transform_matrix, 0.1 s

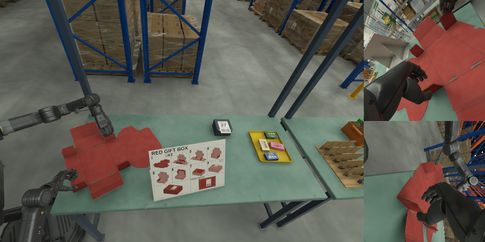R 384 -195 92, 56 -1 -83, 2 100 0, 36, tips 15 21 124, 21 71 125, 4 73 125, -12 72 122, -28 76 109. L 624 54 97, 9 0 -100, 1 100 0, 36, tips 15 -20 125, 21 -72 126, 4 -72 125, -13 -74 122, -28 -75 109. Base. Camera 539 -802 1014, 45 54 -71, 82 -56 9
right matrix: -0.827 0.018 0.561 0.384 0.016 1.000 -0.007 -0.195 -0.561 0.003 -0.828 0.092; gripper: 0.036; thumb: 0.015 0.021 0.124; index: 0.021 0.071 0.125; middle: 0.004 0.073 0.125; ring: -0.012 0.072 0.122; little: -0.028 0.076 0.109
left matrix: -0.996 0.007 0.094 0.624 0.007 1.000 -0.004 0.054 -0.094 -0.003 -0.996 0.097; gripper: 0.036; thumb: 0.015 -0.020 0.125; index: 0.021 -0.072 0.126; middle: 0.004 -0.072 0.125; ring: -0.013 -0.074 0.122; little: -0.028 -0.075 0.109
base: 0.000 0.000 0.000

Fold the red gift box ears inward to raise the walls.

right matrix: -0.827 0.016 0.562 0.383 0.015 1.000 -0.005 -0.195 -0.562 0.004 -0.827 0.090; gripper: 0.026; thumb: 0.016 0.031 0.122; index: 0.021 0.065 0.124; middle: 0.004 0.071 0.124; ring: -0.012 0.071 0.122; little: -0.027 0.073 0.109
left matrix: -0.996 0.008 0.093 0.625 0.008 1.000 -0.002 0.054 -0.093 -0.001 -0.996 0.096; gripper: 0.026; thumb: 0.015 -0.031 0.123; index: 0.021 -0.068 0.125; middle: 0.004 -0.068 0.124; ring: -0.013 -0.071 0.122; little: -0.027 -0.073 0.109
